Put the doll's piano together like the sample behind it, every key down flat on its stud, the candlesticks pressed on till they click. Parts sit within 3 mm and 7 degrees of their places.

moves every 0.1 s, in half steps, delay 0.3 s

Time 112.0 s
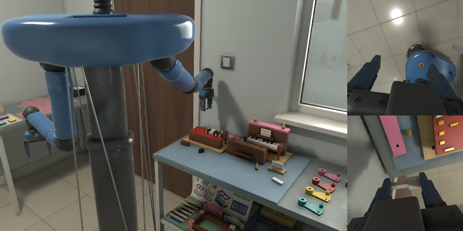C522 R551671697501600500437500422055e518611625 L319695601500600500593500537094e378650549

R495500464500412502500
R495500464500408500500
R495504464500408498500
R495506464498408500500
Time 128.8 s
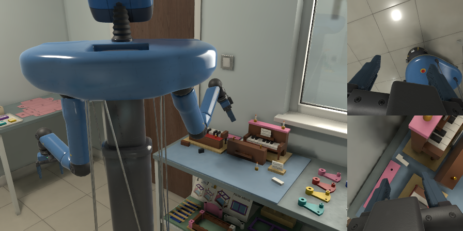C522 R585668652547588502504500400064e527656588 L337717585500600500593500538094e396673533

R502502502502504502500
R508502503504510503500
R519510504506522511500
R531530508509540523500
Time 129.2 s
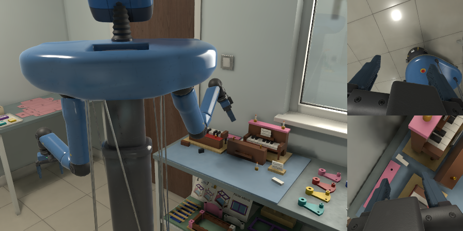C522 R585668652547588502504500400064e527656588 L337717585500600500593500538094e396673533

R540552513511558535500
R544564514510570545500
R544568514510572545500
R538568515513562537500
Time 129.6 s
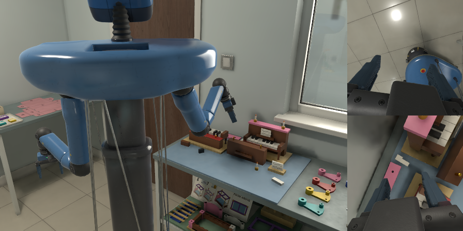C522 R590673653535593498480505402064e535650592 L337717585500600500593500538094e396673533

R528568514515546524500
R517572508512526513500
R508568503506512503500
R502556502504504499500
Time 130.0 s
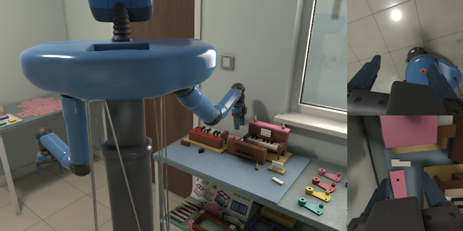C522 R599690657502600497433499426064e549640596 L337717585500600500593500538094e396673533

R500536502
R500516500
hold
hold
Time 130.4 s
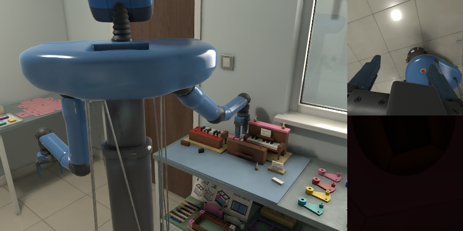C522 R600702657500600500429500430064e550639595 L337717585500600500593500538094e396673533

hold
hold
R500506500
R500512500
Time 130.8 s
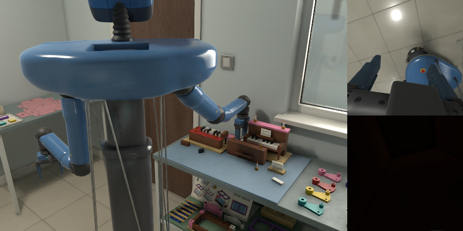C522 R600703657500600500429500430064e549640595 L337717585500600500593500538094e396673533

R500518500
R498522500
R498518500
R500512500
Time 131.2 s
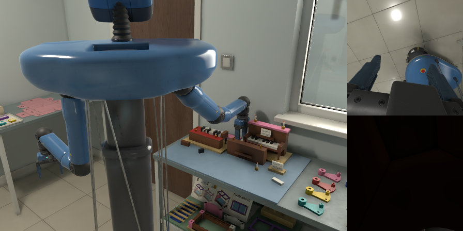C522 R600705657500600500429500430064e550639595 L337717585500600500593500538094e396673533

R502506500
R500502500
hold
R500498500500500500484
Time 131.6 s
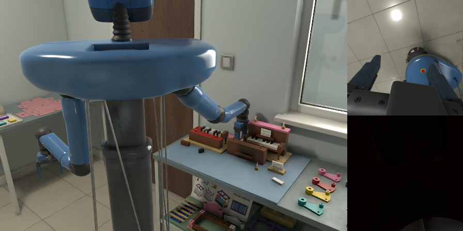C522 R600708657500600500429500430064e550639596 L337717585500600500593500538094e396673533

R500500500
hold
hold
hold
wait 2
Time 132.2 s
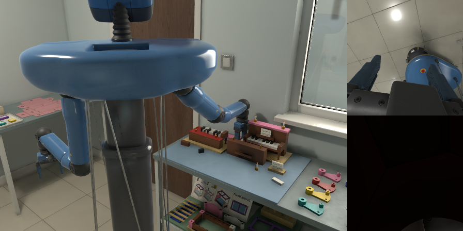C522 R600708657500600500429500430062e550639596 L337717585500600500593500538094e396673533

R500500500500500500492
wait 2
R500496500 L500498500
R500488500e500490500 L500490500e500490500
R500478498e500476500 L500476500e500476500
R500466498e500464500 L500466500e500464500
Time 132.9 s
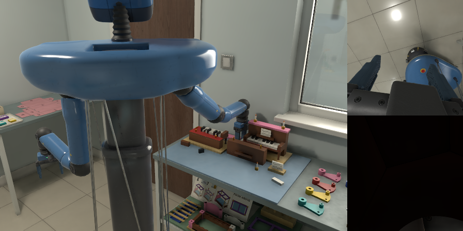C522 R600708657500600500429500430055e550639596 L337717585500600500593500538094e396673533

R500456498e500460500 L500458498e500460500
R500448500e500460498 L500448498e498458500
R500450500e500460498 L500450500e498460502
R500456500e500460500 L500456500e498460500
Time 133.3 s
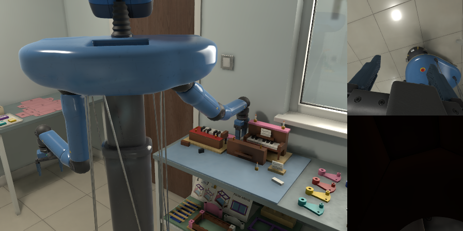C522 R600702657500600500429500430055e550632596 L337711585500600500593500538094e396666533

R500460500e500460500 L500460500e500460500
R500460500e500460500 L500460500e500460500
R500462498e500460500 L500462500e500460500
R500460498e500460500 L500460500e500460500
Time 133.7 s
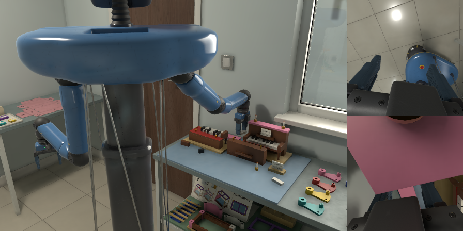C522 R600692657500600500429500430055e550623596 L337700585500600500593500538094e396657533

R500458500e500460500 L500460500e500460500
R500458500e500460500 L500458500e500460500
R500460500e500460500 L500460500e500460500
R500462500e500460500 L500462500e500460500
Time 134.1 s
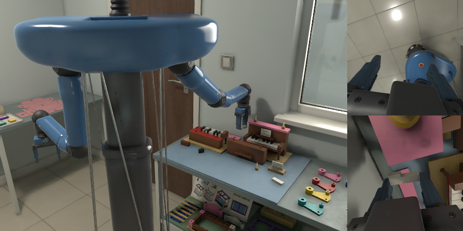C522 R600683657500600500429500430055e550614596 L337692585500600500593500538094e396648533

R500460500e500460500 L500460500e500460500
R500460500e500460500 L500460498e500460500
R500462500e500460500 L500462498e500460500
R500462500e500460500 L500464500e500460500
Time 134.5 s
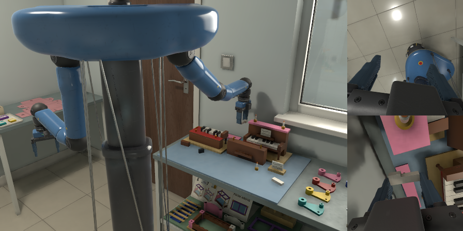C522 R600673657500600500429500430055e550606596 L337682585500600500593500538094e396639533

R500466500e500458500 L500466500e500460500
R500476500e500462502 L500476500e502464500
R500488498e500480500 L500488500e502480500
hold
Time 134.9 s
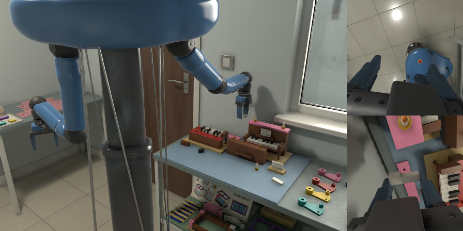C522 R600666657500600500429500430055e550596596 L337674585500600500593500538094e396630533

hold
hold
hold
R498498500
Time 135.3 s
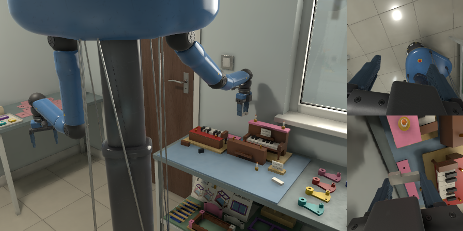C522 R600664657500600500429500430055e550594596 L337672585500600500593500538094e396628533

R494498501
R480498503500498500500
R462500505
R441508510500498500500
R421516514500496500500
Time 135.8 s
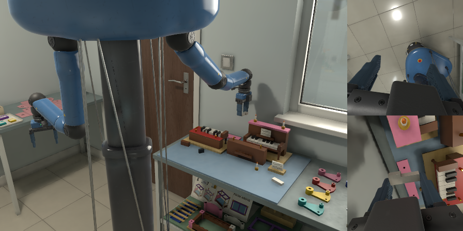C522 R599664657500600500429500429055e549595595 L337672585500600500593500538094e396628533

R399522517500496500500
R384528519500496500500
R375532518500494502500
R375530518500494502500
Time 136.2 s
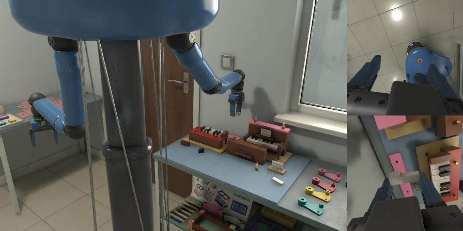C522 R585666660501600500431501428055e538604593 L337672585500600500593500538094e396628533

R386530519500496500500
R399532517500496500500
R419532513500496502500
R441530510
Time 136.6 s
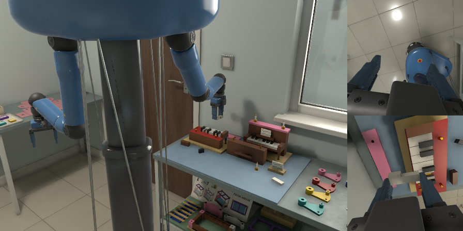C522 R558673665501600500434501425055e525610591 L337672585500600500593500538094e396628533

R464530505500498500500
R482528502
R494520501
R498510500
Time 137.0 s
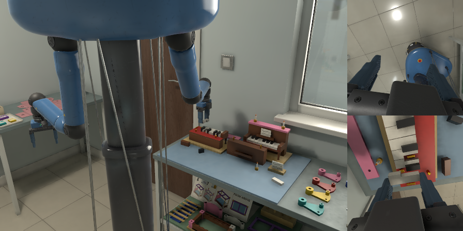C522 R541681667501600500435500424055e519611591 L337672585500600500593500538094e396628533

R500504500
R500502500
hold
R500500500
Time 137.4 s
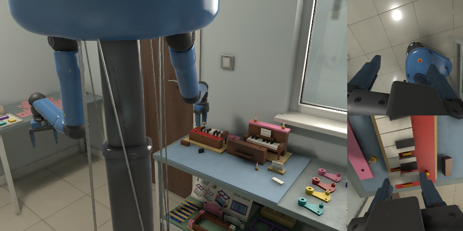C522 R540684668501600500436500423055e519611592 L337672585500600500593500538094e396628533

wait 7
R502500500
R500504500
R500510500
R500514500
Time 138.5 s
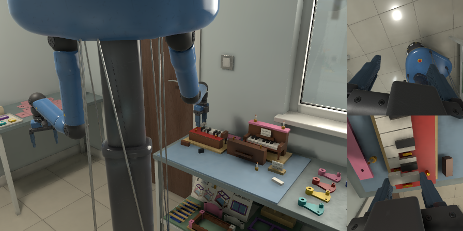C522 R540684668501600500436500423055e519611592 L337672585500600500593500538094e396628533

R500514500
R500514498
R500516498
R502516498
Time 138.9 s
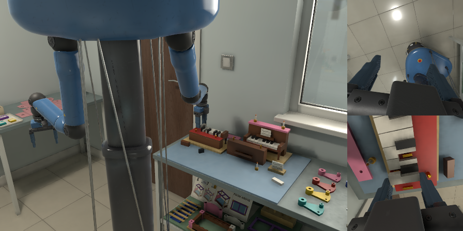C522 R540687668501600500436500423055e519610593 L337672585500600500593500538094e396628533

R502512500
R500508500
R500504500
hold
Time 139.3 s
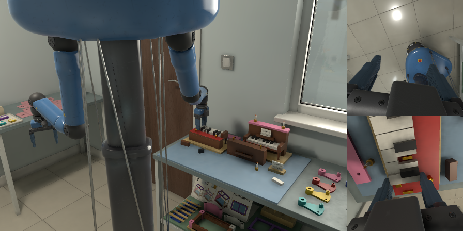C522 R541690667501600500436500423055e520610593 L337672585500600500593500538094e396628533

hold
R500500500500500500510
R500500500500500500507
hold
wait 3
